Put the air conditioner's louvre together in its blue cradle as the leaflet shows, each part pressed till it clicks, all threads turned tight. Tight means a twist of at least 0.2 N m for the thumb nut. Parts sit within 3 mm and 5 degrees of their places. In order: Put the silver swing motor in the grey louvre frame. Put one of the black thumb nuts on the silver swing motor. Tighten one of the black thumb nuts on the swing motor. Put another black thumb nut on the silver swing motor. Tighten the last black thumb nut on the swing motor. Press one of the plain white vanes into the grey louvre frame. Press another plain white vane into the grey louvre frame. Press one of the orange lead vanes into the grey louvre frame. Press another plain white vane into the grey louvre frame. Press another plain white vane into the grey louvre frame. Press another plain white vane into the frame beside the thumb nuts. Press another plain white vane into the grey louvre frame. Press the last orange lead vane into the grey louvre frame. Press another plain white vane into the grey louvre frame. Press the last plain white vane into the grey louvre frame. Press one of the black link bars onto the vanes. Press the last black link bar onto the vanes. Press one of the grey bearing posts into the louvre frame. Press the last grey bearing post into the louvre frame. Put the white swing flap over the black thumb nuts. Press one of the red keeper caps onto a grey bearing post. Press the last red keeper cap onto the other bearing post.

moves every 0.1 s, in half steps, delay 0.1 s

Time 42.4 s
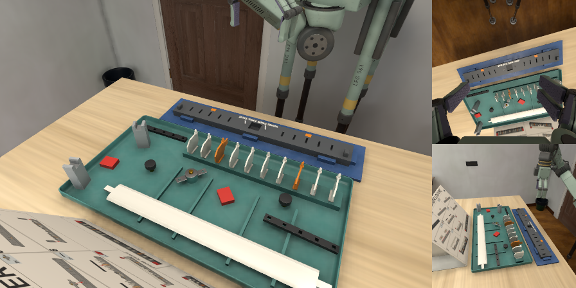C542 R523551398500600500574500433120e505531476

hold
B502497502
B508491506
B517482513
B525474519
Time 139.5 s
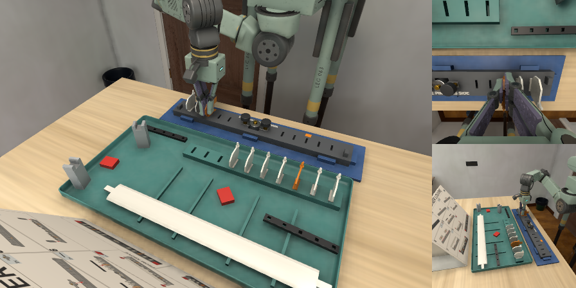C542 R493602402500600500411500546002e463555486

R500500500500500500510
R500500500500500500506
hold
hold
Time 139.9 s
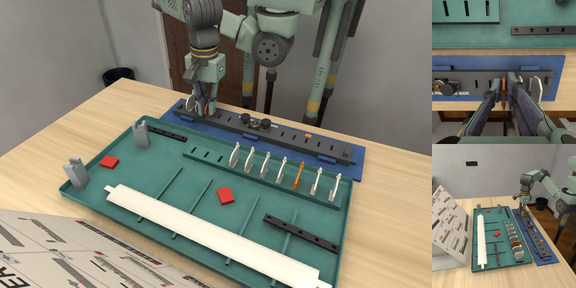C542 R493602402500600500411500546012e463555486

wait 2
R500482500
R502464499
R501454497
R503454489
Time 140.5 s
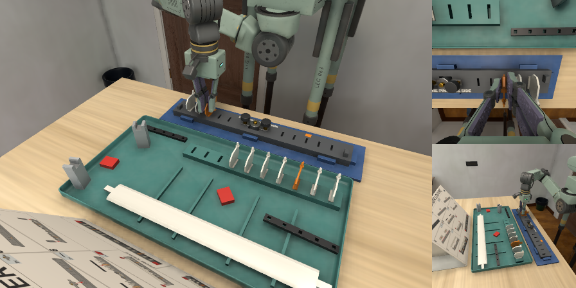C542 R494597402500600500411500546012e464552486

R509460466
R518470440
R526480413500500500503
R533488396e493470386
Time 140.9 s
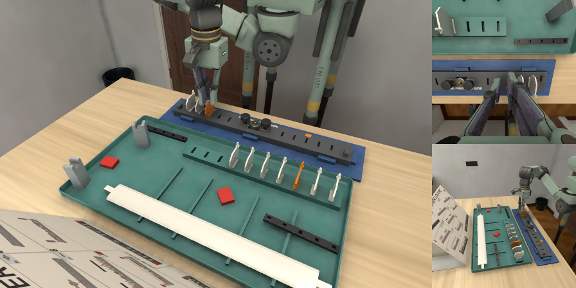C542 R496590393500600500411500546012e463545473

R535496388e487500366
R537504383500498500500e494508362
R534514386e506502376
R531522397e515498397
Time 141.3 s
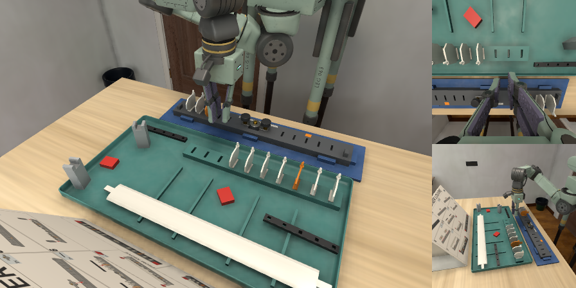C542 R503589369500600501411500545015e463544445

R523530429
R513536457
R505526479
R502510492
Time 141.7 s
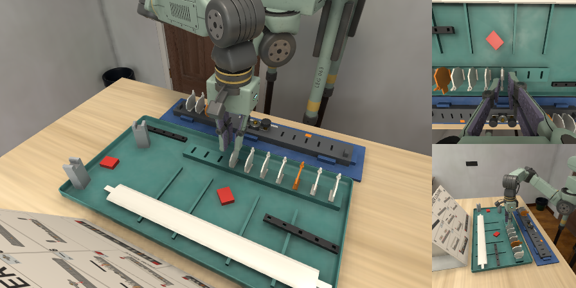C542 R508595356500600501411500545015e465545434

hold
hold
hold
R498516501
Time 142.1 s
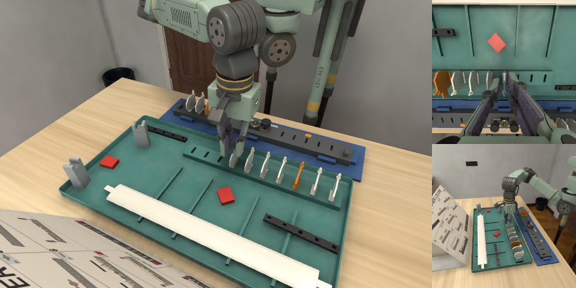C542 R508596355500600500411500545015e465545434

R500532500
R499540498
R500534500500502500485
R500524500
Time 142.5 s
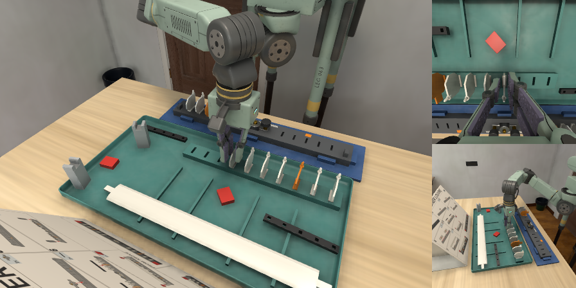C542 R508601355500600500411500545015e464547434

R500512500
R500506500
hold
R500502500
